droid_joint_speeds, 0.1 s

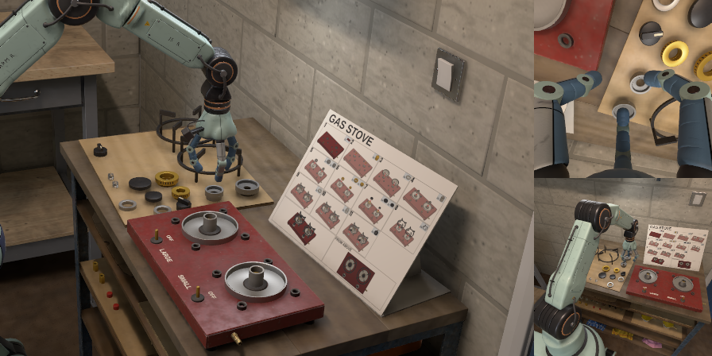R joints 10 33 83 1 56 -91, 547 -95 116, 0 -1 -100, 15 99 -1, 58, tips 0 -37 147, 32 18 147, -32 18 146. Torso joints 273. Base. Camera -149 -1677 988, 42 79 -46, 90 -44 7

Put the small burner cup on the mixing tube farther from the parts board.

[-0.24, 0.24, -0.10, -0.05, -0.17, 0.38, 0.60, 0.000, 0.000, 0.000, 0.000, 0.000, 0.000, 0.000, 0.000, 0.000, 0.000, 0.000, 0.000, 0.00]
